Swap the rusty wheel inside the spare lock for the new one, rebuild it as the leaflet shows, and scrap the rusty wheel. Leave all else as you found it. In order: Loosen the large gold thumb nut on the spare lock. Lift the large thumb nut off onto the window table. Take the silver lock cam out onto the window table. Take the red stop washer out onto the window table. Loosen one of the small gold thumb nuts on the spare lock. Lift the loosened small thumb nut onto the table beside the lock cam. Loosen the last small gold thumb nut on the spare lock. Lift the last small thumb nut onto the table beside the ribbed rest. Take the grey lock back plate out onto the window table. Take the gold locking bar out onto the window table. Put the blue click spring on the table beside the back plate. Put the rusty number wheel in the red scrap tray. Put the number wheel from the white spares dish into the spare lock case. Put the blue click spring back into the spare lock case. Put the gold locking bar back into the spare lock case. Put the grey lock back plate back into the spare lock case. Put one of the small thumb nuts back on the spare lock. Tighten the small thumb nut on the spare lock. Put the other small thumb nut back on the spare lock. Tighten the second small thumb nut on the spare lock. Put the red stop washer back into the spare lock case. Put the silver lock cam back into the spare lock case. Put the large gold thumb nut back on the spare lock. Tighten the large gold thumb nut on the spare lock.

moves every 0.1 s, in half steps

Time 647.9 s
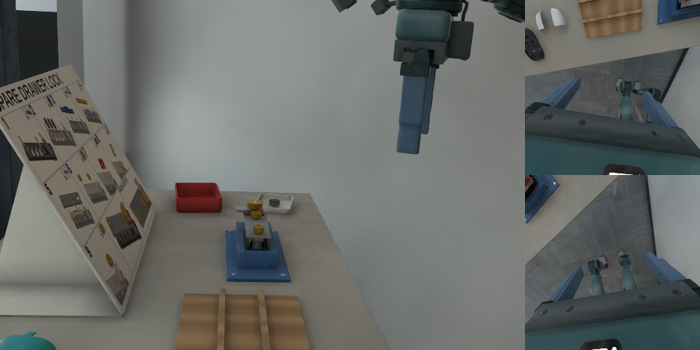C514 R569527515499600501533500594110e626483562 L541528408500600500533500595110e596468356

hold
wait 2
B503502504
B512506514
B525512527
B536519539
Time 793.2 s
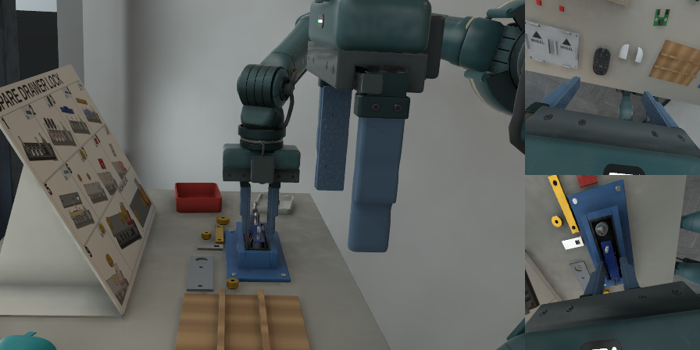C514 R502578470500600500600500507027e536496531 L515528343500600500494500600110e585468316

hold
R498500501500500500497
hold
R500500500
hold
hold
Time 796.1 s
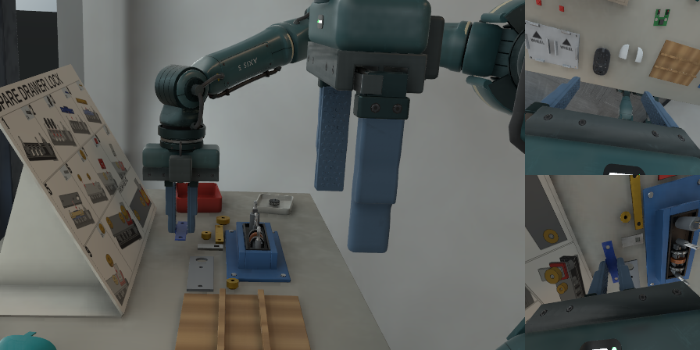C514 R472581473501600500600499507018e528504517 L515528343500600500494500600110e585468316

R497542500
R500528500
R500518500
R500510500
R500506500
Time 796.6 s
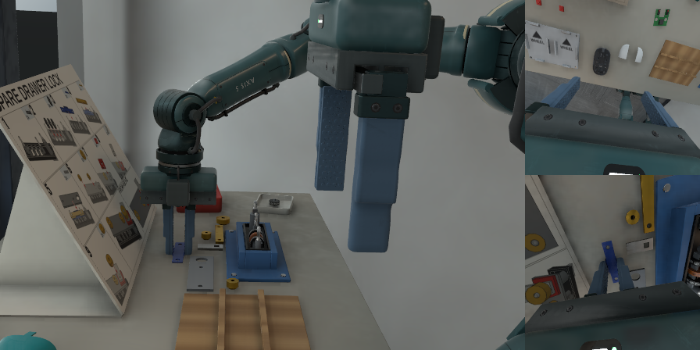C514 R472588473500600500600500507018e528508515 L515528343500600500494500600110e585468316

hold
hold
R500502500500500500509
hold
R500500500
hold
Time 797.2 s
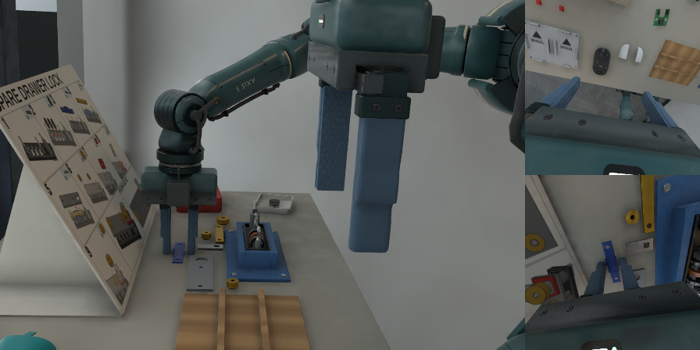C514 R472588473500600500600500507027e528508515 L515528343500600500494500600110e585468316

R500492500
R500482500
R500470500
R500458500
R504442499
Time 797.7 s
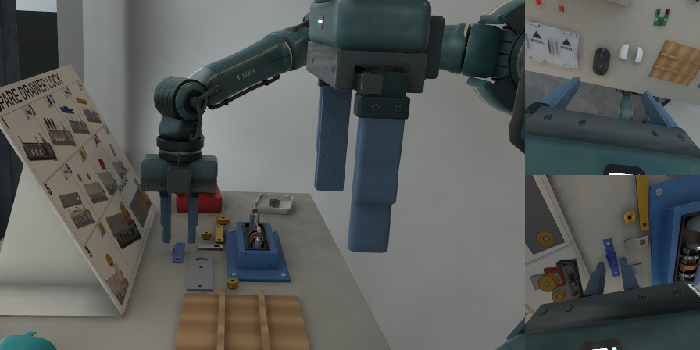C514 R472582473500600500600500507027e528505517 L515528343500600500494500600110e585468316

R513430500
R534434498e516452526
R560446495
R577468493
R586488494
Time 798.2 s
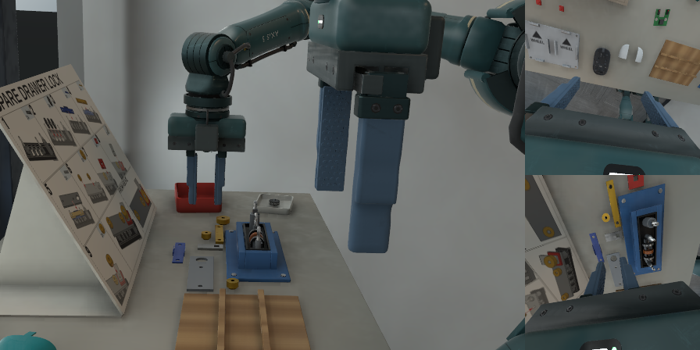C514 R484567472499600500600501507027e533494525 L515528343500600500494500600110e585468316

R586502494
R576510492
R555524494
R532534497
R514538499e496510498
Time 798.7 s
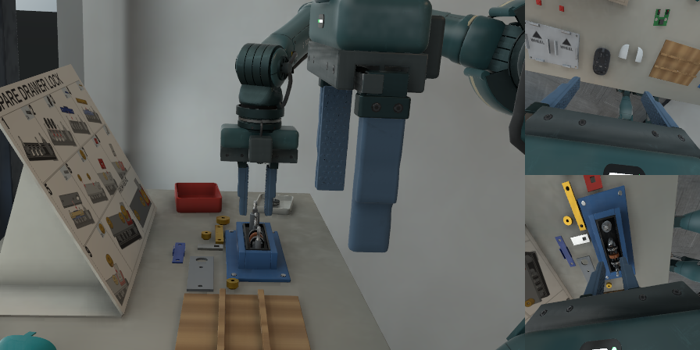C514 R501571470500600500600500507027e537493532 L515528343500600500494500600110e585468316

R504534499e494508492
R500530500
R500526500
R500520500
R500516500
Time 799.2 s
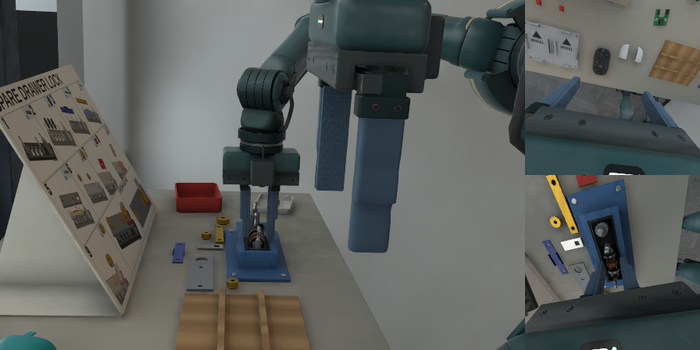C514 R502579470500600500600500507027e536496531 L515528343500600500494500600110e585468316

R500510500
R500506500
hold
hold
R500504500500500500497
hold
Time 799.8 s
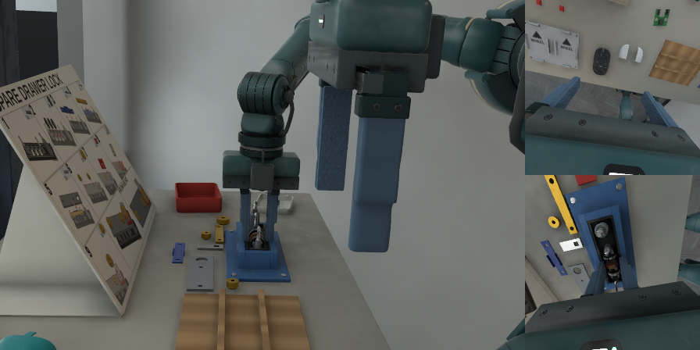C514 R502580470499600500600501507024e536497530 L515528343500600500494500600110e585468316

hold
R500504500500500497497
hold
R501504502500500500497
hold
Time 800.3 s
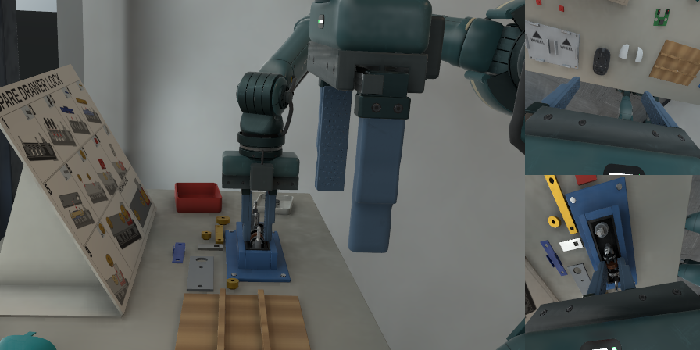C514 R502580470500600500600500507020e536497530 L515528343500600500494500600110e585468316

hold
R501502502
R501498502
R501490502
R500478500
R500468500
R500460500500500500497
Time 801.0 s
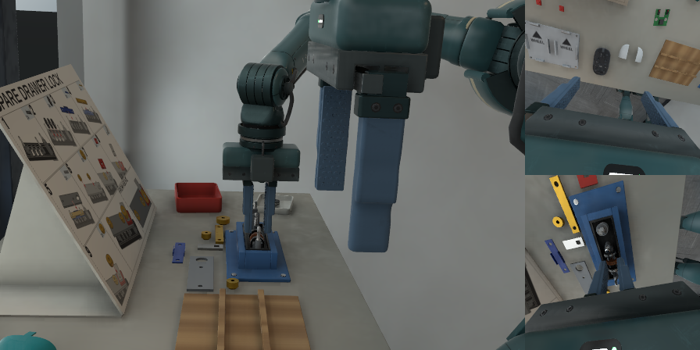C514 R502576470500600500600500507018e537495531 L515528343500600500494500600110e585468316

R495454507
R490446519500500500497
R485456533500500500497
R489478525500500500497
R496496508500500500497
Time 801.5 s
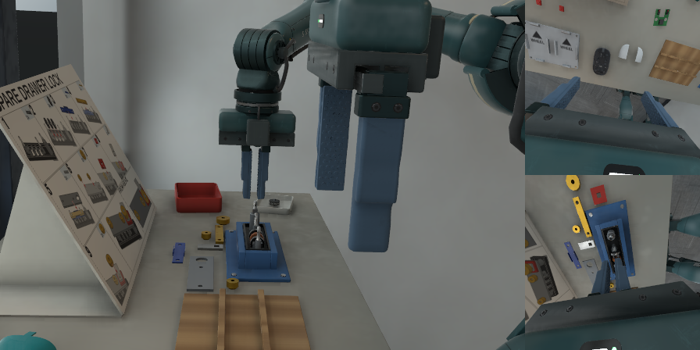C514 R499565475500600500600500507010e540491535 L515528343500600500494500600110e585468316

R500500500
R500500500500500500497
hold
R500500500500500500527
hold
